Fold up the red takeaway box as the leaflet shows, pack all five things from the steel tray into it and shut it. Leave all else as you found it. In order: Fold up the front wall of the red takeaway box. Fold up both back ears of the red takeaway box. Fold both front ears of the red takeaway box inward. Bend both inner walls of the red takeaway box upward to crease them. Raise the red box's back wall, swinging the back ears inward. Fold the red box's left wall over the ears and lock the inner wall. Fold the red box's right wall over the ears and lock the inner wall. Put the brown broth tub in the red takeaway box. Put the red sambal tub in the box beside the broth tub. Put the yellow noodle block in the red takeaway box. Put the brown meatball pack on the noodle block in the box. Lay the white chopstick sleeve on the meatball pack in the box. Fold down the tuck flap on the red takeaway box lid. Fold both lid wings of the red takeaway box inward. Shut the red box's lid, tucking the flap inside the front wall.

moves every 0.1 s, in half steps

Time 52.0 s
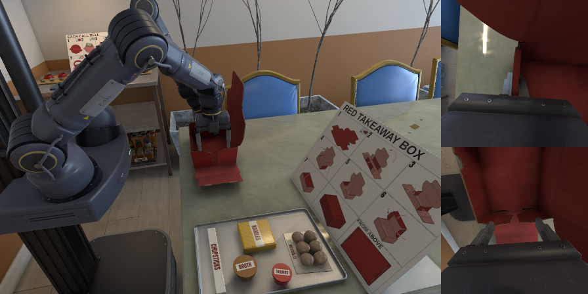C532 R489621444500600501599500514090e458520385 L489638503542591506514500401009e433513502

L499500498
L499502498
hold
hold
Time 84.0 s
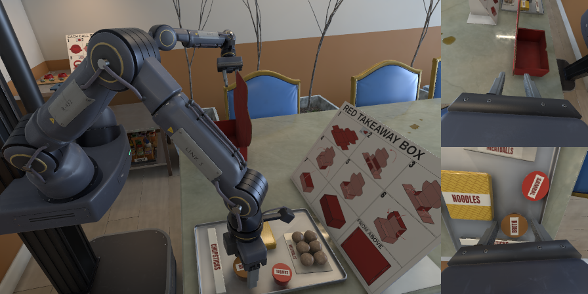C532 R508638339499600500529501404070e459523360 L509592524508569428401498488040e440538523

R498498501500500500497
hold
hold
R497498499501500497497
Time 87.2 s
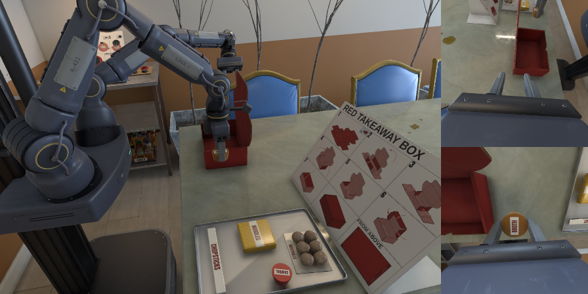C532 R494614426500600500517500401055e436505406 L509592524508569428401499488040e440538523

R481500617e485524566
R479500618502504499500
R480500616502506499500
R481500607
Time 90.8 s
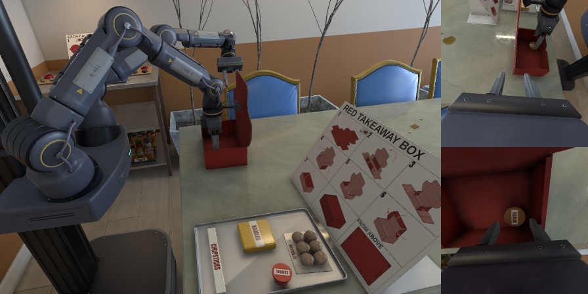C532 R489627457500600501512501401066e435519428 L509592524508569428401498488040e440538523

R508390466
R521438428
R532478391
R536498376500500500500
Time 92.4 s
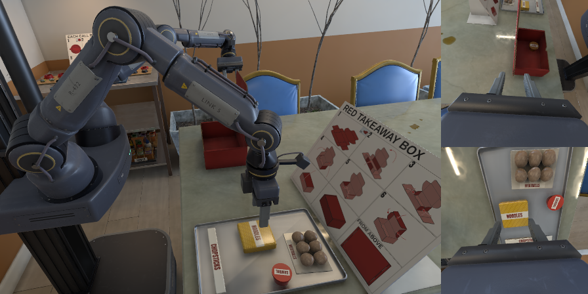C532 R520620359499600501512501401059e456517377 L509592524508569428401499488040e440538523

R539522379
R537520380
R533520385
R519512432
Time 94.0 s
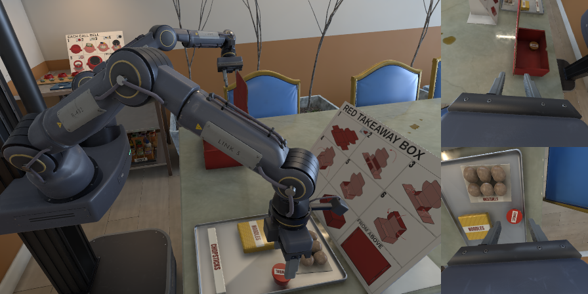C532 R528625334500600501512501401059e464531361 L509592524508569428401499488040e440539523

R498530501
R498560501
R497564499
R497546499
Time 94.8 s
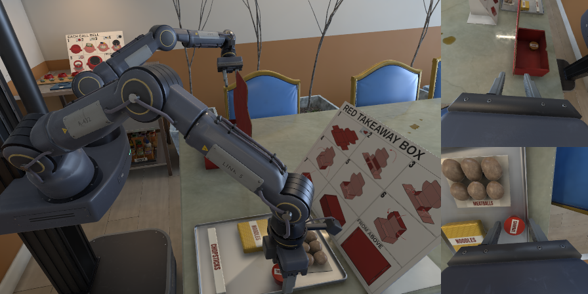C532 R528638334500600501512501401059e467538360 L509592524508569428401498488040e440539523

hold
hold
R497498499499500498497
hold
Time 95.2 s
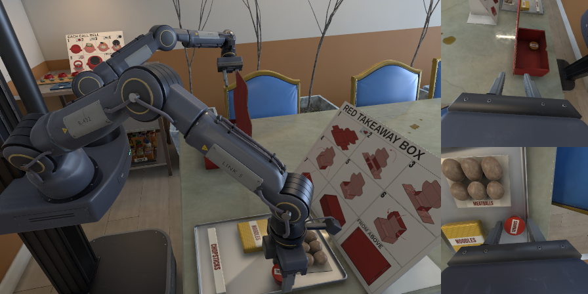C532 R528638334500600500512500401053e467537360 L509592524508569428401498488040e440539523

R497498499500500500497
hold
R500498500500500500497
R500498500
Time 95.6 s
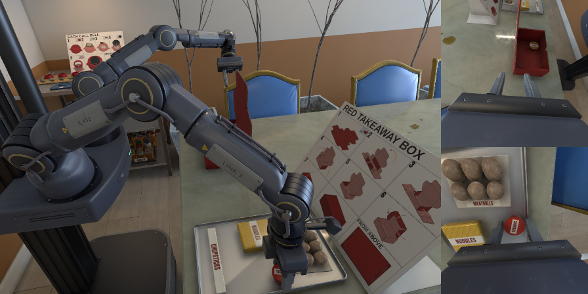C532 R528638334500600500512500401047e467538360 L509592524508569428401498488040e440539523

R497498499500500500497
hold
R497498499500500500497
hold
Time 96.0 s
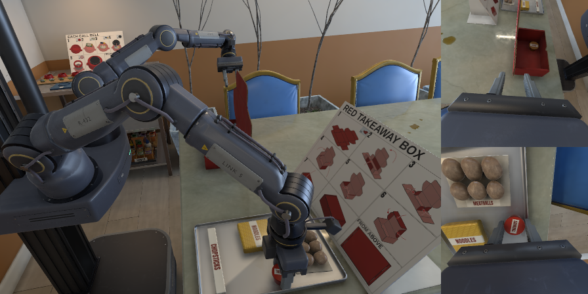C532 R528638334500600500512500401043e467537360 L509592524508569428401498488040e440539523

R500498500500500500497
hold
R497500499500500500497
hold
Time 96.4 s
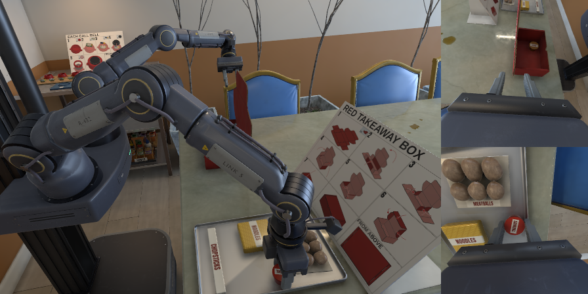C532 R528638334499600500512500401042e467538360 L509592524508569428401498488040e440539523

hold
R496446505e489472512
R492398517e474440522
R480408560e468428539
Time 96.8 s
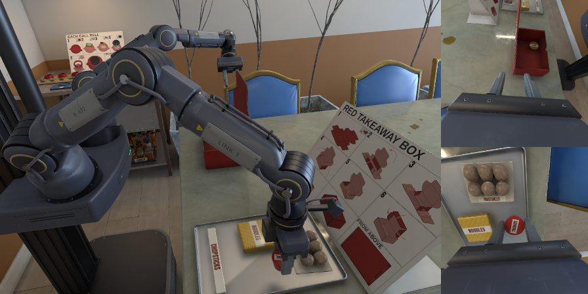C532 R527625337500600500512500401042e464531363 L509592524508569428401498488040e440539523

R467446597e467434554
R460470619e466442564 L497500499
R459480618500500500500e468454563
R460482619e470460562
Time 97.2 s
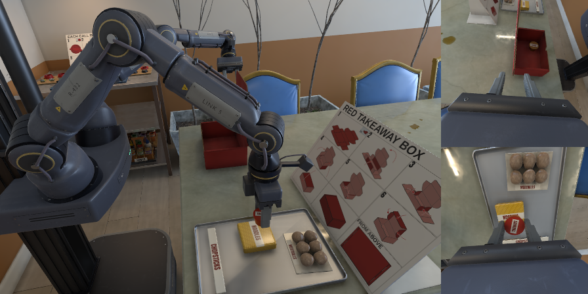C532 R519619363500600500512500401042e456517375 L509592524508569428401498488040e440539523

R460484619e469466560
R458484623e467472561
R460484619e469478560
R463484620e471484561
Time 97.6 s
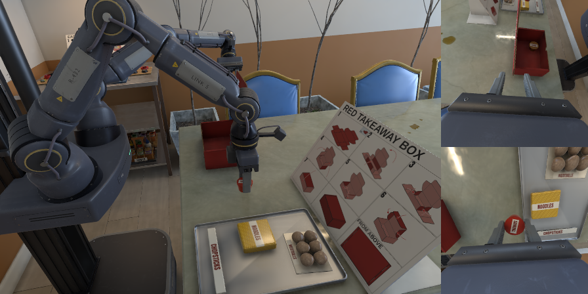C532 R511616389500600500512500401042e449510389 L509592524508569428401498488040e440539523

R467488622e474492561
R473492627e478502563
R479494626e484510565
R484496625503500501497e488516564
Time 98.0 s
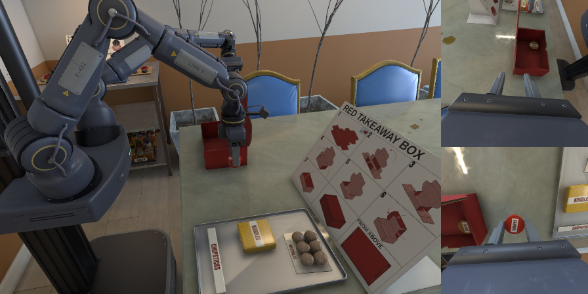C532 R505614417500600500512500401042e443509403 L509592524508569428401498488040e440539523

R487498623
R491500625
R491500625500500500500
R492500627
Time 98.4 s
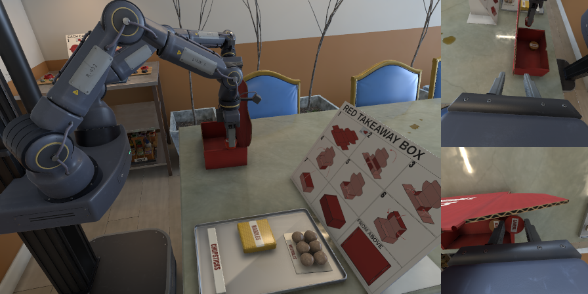C532 R504614442499600500512500401042e441515417 L509592524508569428401498488040e440538523

R492500617
R495500574
hold
R499498498
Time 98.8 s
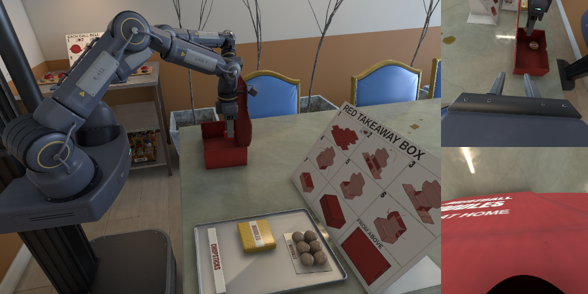C532 R503614458500600500512500401042e441521425 L509592524508569428401498488040e440538523

hold
hold
hold
hold
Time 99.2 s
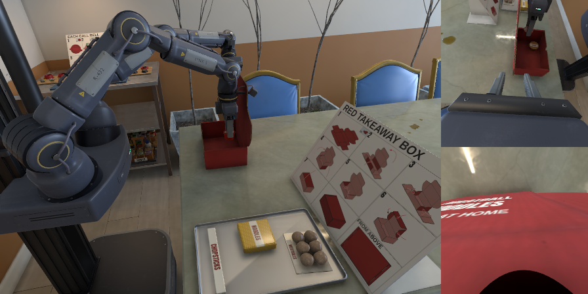C532 R503615458500600500512500401042e441521425 L509592524508569428401498488040e440538523

R499498496
hold
R499498496 L498498497
hold
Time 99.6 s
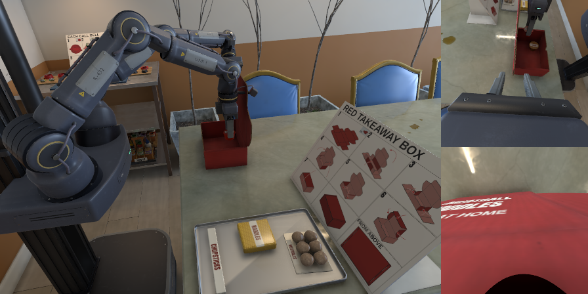C532 R503615458500600500512500401042e441521424 L509592524508569428401498488040e440538523

hold
hold
R498532497
R498566497
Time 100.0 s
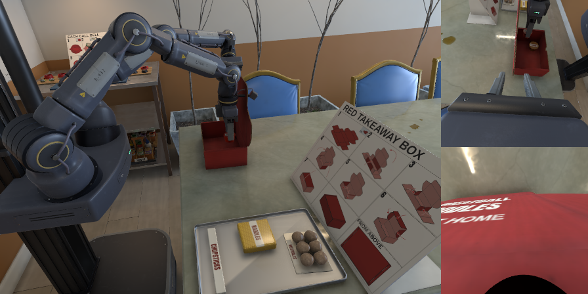C532 R503620458500600500512500401042e441522425 L509592524508569428401499488040e440538523

R499580498 L498498497
R499576498e518544519
R498566497e514540517
R498552497500500500511
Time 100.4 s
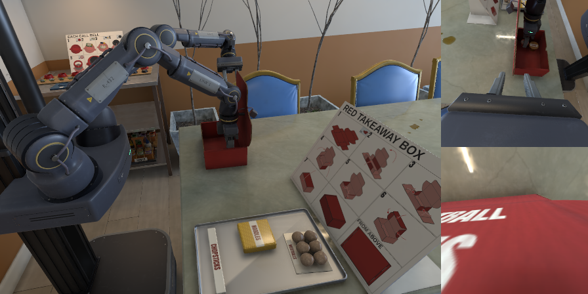C532 R503634458499600500512500401042e445531429 L509592524508569428401499488040e440538523

R499526498
R499508498
hold
hold
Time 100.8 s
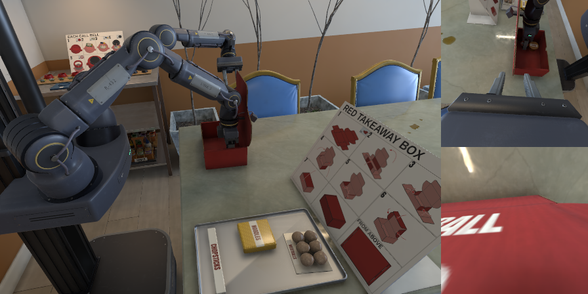C532 R503638458499600500512500401053e446533429 L509592524508569428401499488040e440538523

hold
hold
R499444498
R499392496502498499540
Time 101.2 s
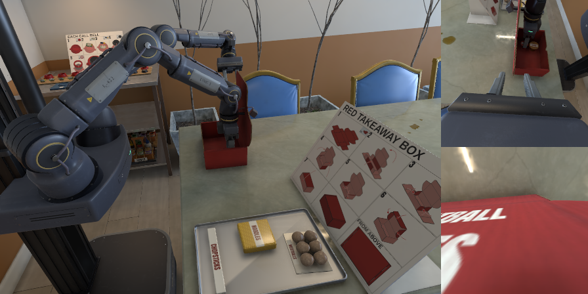C532 R503630458500600501512501401053e445531428 L509592524508569428401498488040e440538523

R498376487502494499540
R499392470500488500540
R503434430498468501540
R506476392500450500500
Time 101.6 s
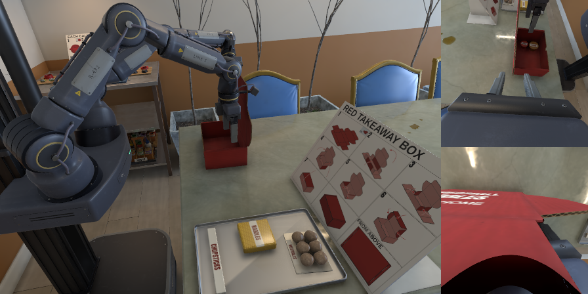C532 R504612447500600500530500405097e441517419 L509592524508569428401498488040e440538523

R506498375500442500500e512462426
R504502374500440500500e514470425
R505502376500438500500e516476421
R508504373499438498500
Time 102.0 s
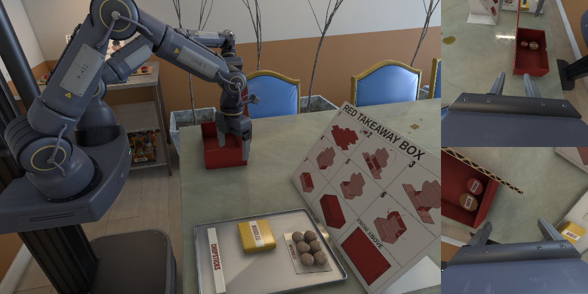C532 R505612420500600501569501428101e444509401 L509592524508569428401498488040e440538523

R512510376499440498500
R515514376500440500500
R519518376500440500500
R522524380500442500500
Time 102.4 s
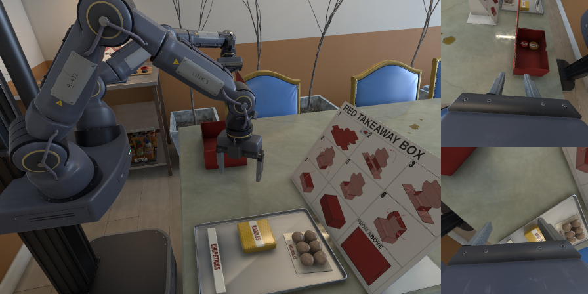C532 R509616393500600501594501465101e448508383 L509592524508569428401498488040e440538523

R526528383499442498500
R530532380499442498500
R530534380500442500500
R526534390500446500500e527542440
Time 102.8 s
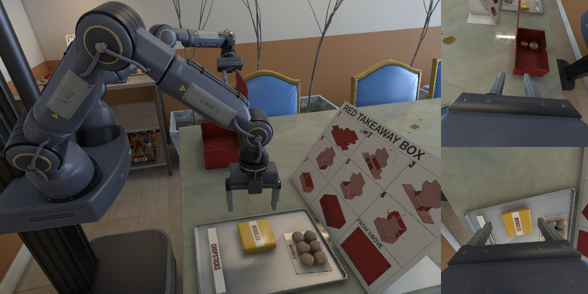C532 R515622371499600501600501502101e454515366 L509592524508569428401499488040e440538523

R517520433499466498500
R504504481499488498500
hold
R498498501
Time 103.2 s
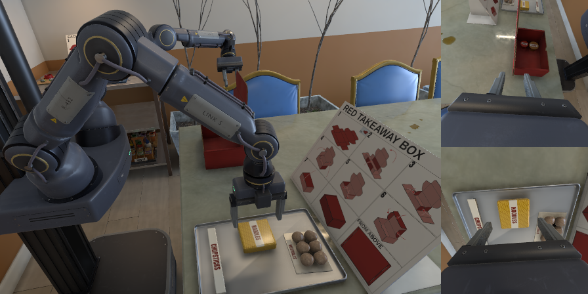C532 R517625362500600500598500517101e455518362 L509592524508569428401499488040e440538523

R499500498500500500500
hold
R498504501
R497530502500502500500
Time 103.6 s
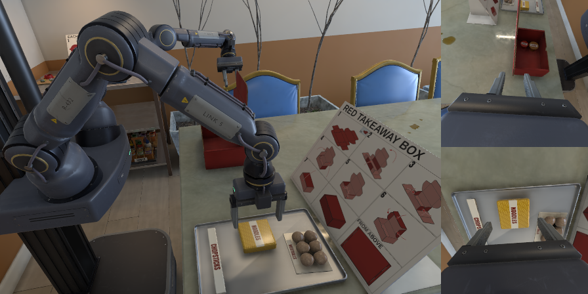C532 R517625362500600500598500517101e456518362 L509592524508569428401498488040e440538523

R496560501
R497564499500502500500
R497554499
R497528499501502497500
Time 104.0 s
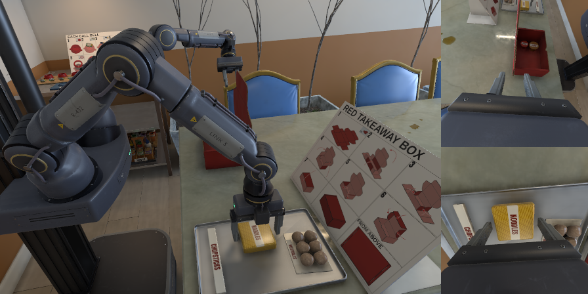C532 R517639362499600500599501516101e461525362 L509592524508569428401498488040e440538523

R497508499
hold
R499498498500500500497
hold
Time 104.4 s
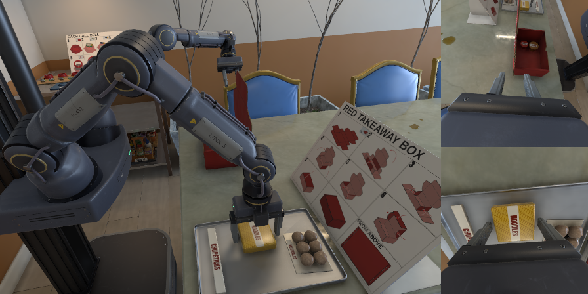C532 R517639362500600500599500515101e461525362 L509592524508569428401499488040e440538523

hold
hold
hold
R497498499500500500497
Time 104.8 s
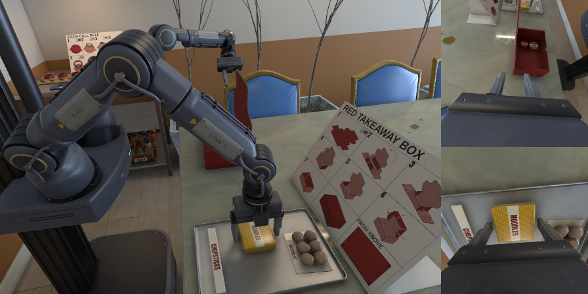C532 R517639362500600500599500515095e461525362 L509592524508569428401498488040e440538523

hold
R498498501500500500497
hold
R499500498500500500497
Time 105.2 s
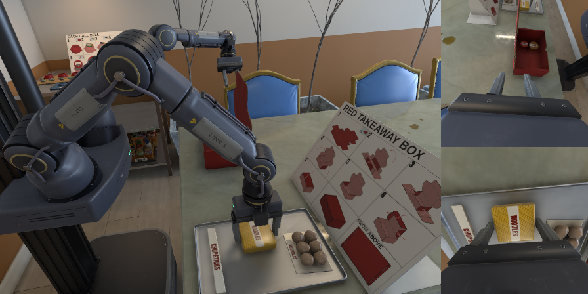C532 R517639362500600500599500515092e461525362 L509592524508569428401498488040e440538523

R499500498
R499498498500500500497
hold
R497498499500500500497
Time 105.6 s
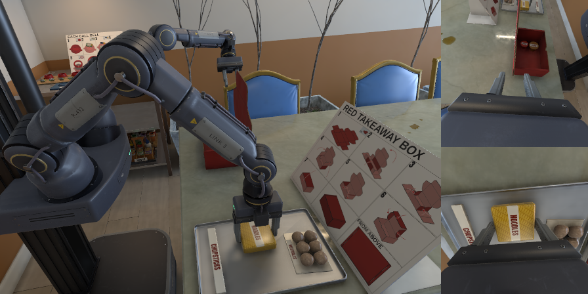C532 R517639362500600500599500515085e461525362 L509592524508569428401498488040e440538523

hold
R498500501500500500497
hold
hold
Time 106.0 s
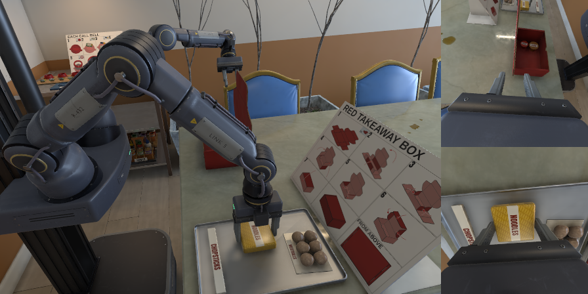C532 R517639362500600500599500515085e461525362 L509592524508569428401498488040e440538523

hold
hold
R498448501
R495400511
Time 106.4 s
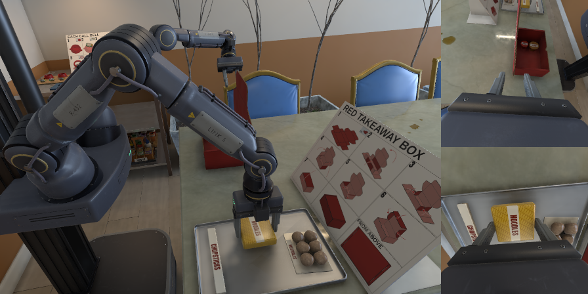C532 R517632362500600500599500515085e459523362 L509592524508569428401498488040e440538523

R486400546
R476434582
R471456607
R469470614500502500500e482474558
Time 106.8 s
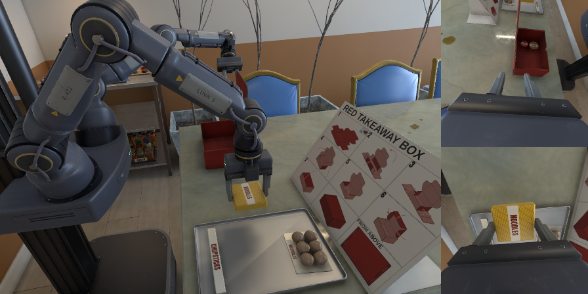C532 R512618381500600500599500515085e451512369 L509592524508569428401498488040e440538523

R468476616e486480561
R469480618e487488560
R472484618e493496561
R475488616e496502561
